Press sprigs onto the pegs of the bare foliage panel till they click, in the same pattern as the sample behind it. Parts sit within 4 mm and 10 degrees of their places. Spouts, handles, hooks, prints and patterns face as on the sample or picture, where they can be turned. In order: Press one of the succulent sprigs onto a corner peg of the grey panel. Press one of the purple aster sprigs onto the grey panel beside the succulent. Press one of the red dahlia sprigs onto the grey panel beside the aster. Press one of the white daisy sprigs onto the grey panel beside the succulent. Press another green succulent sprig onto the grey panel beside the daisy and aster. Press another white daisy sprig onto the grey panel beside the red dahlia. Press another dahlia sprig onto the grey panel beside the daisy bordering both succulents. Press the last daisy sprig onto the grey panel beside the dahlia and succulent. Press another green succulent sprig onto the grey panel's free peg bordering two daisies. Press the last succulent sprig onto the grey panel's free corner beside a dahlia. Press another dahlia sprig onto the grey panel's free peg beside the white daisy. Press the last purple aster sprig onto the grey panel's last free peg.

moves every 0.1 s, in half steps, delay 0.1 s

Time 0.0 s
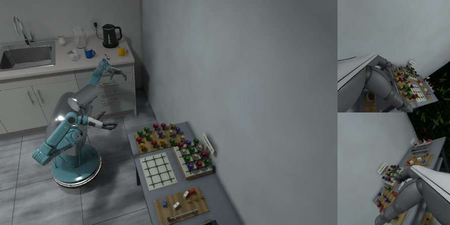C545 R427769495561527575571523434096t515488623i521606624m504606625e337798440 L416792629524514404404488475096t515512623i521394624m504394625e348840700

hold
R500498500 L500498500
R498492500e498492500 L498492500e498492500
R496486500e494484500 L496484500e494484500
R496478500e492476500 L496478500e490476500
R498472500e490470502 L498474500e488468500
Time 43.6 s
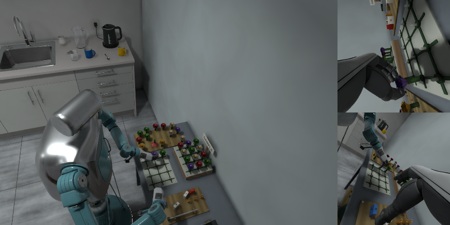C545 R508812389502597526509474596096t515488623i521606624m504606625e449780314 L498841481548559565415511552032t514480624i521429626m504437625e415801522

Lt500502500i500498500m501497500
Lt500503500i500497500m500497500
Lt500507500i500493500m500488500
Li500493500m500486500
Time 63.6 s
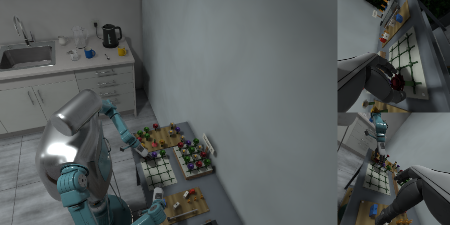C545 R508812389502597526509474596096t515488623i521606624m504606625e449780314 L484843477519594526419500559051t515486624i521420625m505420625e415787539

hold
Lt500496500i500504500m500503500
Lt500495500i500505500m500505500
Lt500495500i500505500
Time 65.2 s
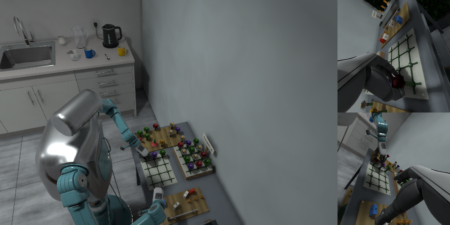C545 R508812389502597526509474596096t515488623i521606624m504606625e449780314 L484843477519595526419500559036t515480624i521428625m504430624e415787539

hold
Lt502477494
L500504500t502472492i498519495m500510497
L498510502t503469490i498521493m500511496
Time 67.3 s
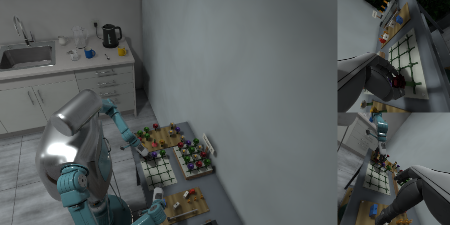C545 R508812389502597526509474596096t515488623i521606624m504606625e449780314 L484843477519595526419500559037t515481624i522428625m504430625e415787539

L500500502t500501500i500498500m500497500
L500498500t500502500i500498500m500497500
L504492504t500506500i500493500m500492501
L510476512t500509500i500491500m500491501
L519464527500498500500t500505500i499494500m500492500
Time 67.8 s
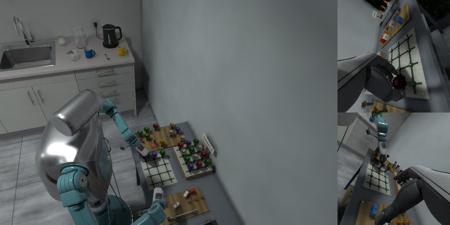C545 R508812389502597526509474596096t515488623i521606624m504606625e449780314 L485841478519595526419500559046t515485624i522423625m504424625e415786540

L538464551500494500500e517460531
L555470574500492500500t500499500
L563482586502490500500
L565490586502488498500
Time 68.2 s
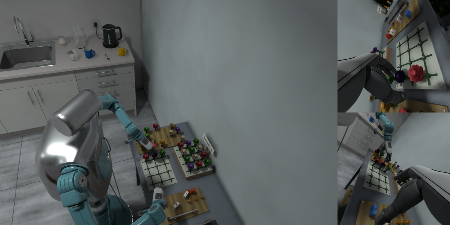C545 R508812389502597526509474596096t515488623i521606624m504606625e449780314 L494834491518595527417500556055t515488624i521419625m504418625e419777547

L565496586502486498500
L565498588502486498500
L567498589502486498500
L565500586502486500500
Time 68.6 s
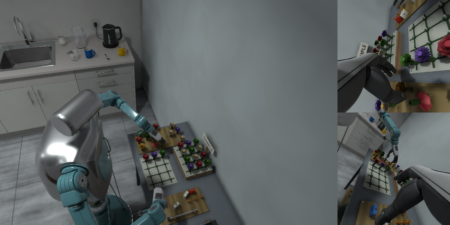C545 R508812389502597526509474596096t515488623i521606624m504606625e449780314 L508833510516594530412500547054t515488624i521419625m504418625e422773548

L565500586500488500500
L563502584500490498500
L557504578502490498500
L550504566502492498500
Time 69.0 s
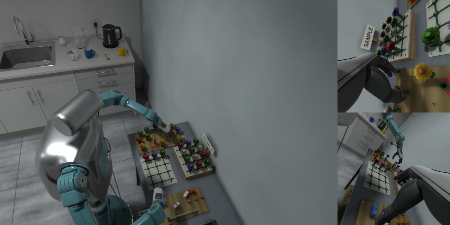C545 R508812389502597526509474596096t515488623i521606624m504606625e449780314 L522834528513594531408500539054t515488624i521419625m504418625e428772547

L536506547
L521508531502498498500
L509506514
hold
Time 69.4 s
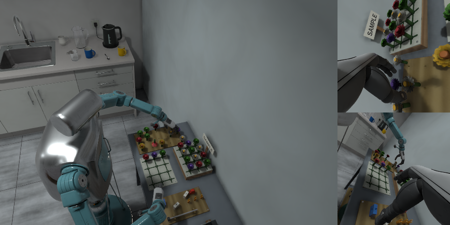C545 R508812389502597526509474596096t515488623i521606624m504606625e449780314 L529835538513594533407500536054t515488624i521419625m504418625e432772545

L500500498500500500500
hold
L498504500
L498516498500500502500
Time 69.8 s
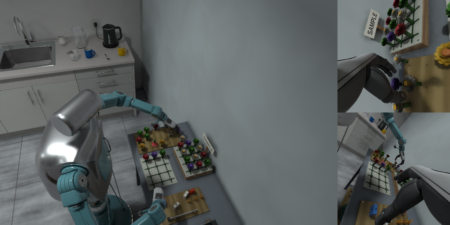C545 R508812389502597526509474596096t515488623i521606624m504606625e449780314 L529835537513594533407500536054t515488624i521419625m504418625e432772545

L500526498
L500534498
L500534498t500496500i500504500m500504500
L500528498t500495500i500505500m500505500
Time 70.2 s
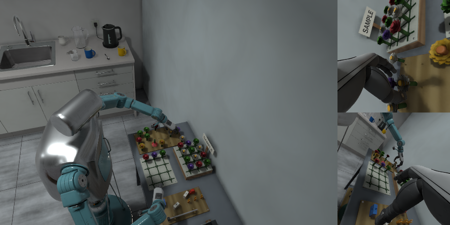C545 R508812389502597526509474596096t515488623i521606624m504606625e449780314 L529842537512594533407499536053t515488624i521419625m504419625e433775543

L500516500t500495500i500505500
L500508502t500496500i500505500m500505500
Lt500496500i500505500m500505500
L500500500t500496500i500505500
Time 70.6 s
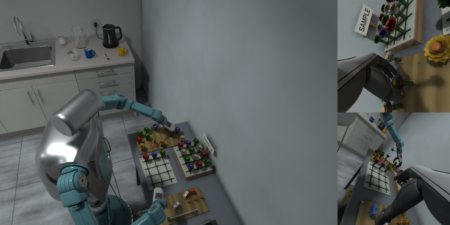C545 R508812389502597526509474596096t515488623i521606624m504606625e449780314 L529844537512594533407499536042t516483624i521425625m504425625e434776542

Lt500501500i500499500m500504500
Li500499500m500504500
Lm500505500
Lt500496500i500502500m500499500
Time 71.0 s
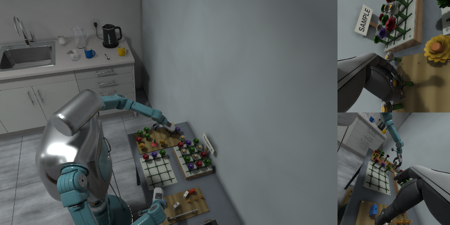C545 R508812389502597526509474596096t515488623i521606624m504606625e449780314 L529844537512594533407500536041t516484625i521425625m504430625e434776542

L500498500t500492499i500504499m500499500
L500496500498500498500t500493499
L500488500m500502499
L500478500500500500500t500497500i500503500
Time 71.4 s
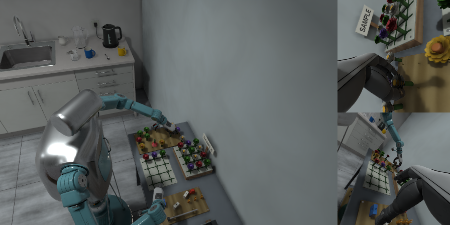C545 R508812389502597526509474596096t515488623i521606624m504606625e449780314 L529843537513594532407501536038t516481624i521427625m504428625e433775543

L500460496t500498500
L497446482i500502500
L492436454500504500500
L489438426500506500500m500501500
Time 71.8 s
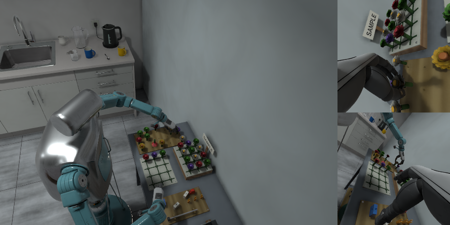C545 R508812389502597526509474596096t515488623i521606624m504606625e449780314 L528832532513594532407500537038t515481624i521428625m504429625e432772545

L487452405500510500500e506494500
L486470395500512502500
L484486391500514502500
L482496389498514500500
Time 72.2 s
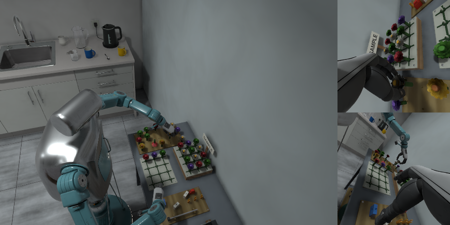C545 R508812389502597526509474596096t515488623i521606624m504606625e449780314 L525825511516594531411500545038t516481624i521428625m504429625e434773544

L482498389498514500500
L482502389500514500500
L484508389500514500500
L486518397500512500500
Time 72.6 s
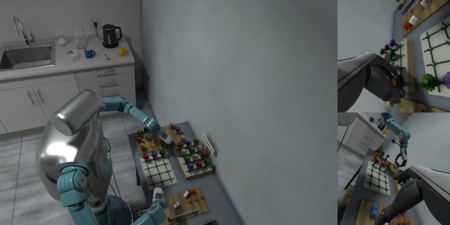C545 R508812389502597526509474596096t515488623i521606624m504606625e449780314 L521825487519594529416500554037t516481624i521428625m504429625e439780536

L487540419500508500500
L490556446500506500500
L495554470
L498538488e500510490
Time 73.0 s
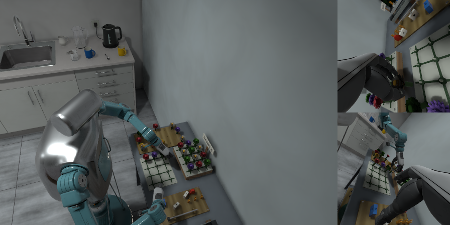C545 R508812389502597526509474596096t515488623i521606624m504606625e449780314 L519835474520594528418500558037t516481624i521428625m504429625e440787527

L500520498
hold
hold
hold
L498504500496500500500
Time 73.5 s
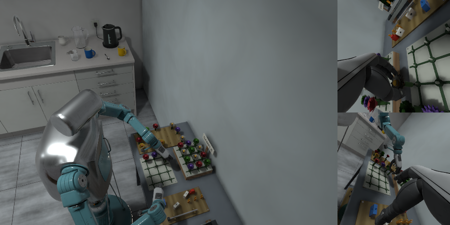C545 R508812389502597526509474596096t515488623i521606624m504606625e449780314 L519838473520594528418500558039t515482624i521428625m504428625e441787527

L496508500494500502500
L496510500494500502500
L498510500
L500510500
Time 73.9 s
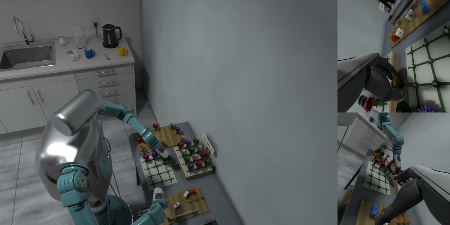C545 R508812389502597526509474596096t515488623i521606624m504606625e449780314 L518840473520595525418502558039t515482624i521427625m504428625e439787528

L500510500
L500512500
L500512500
L500512500
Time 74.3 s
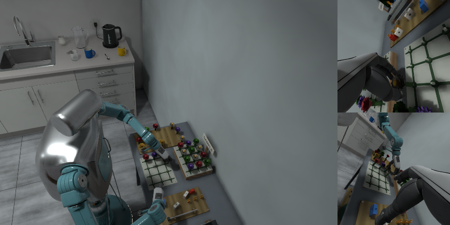C545 R508812389502597526509474596096t515488623i521606624m504606625e449780314 L518842473520595525418502558039t515482624i521427625m504428625e439788527

L500508500
hold
hold
L500502498t500493499i499503499m501503499
Lt501484497i499510498m501506498
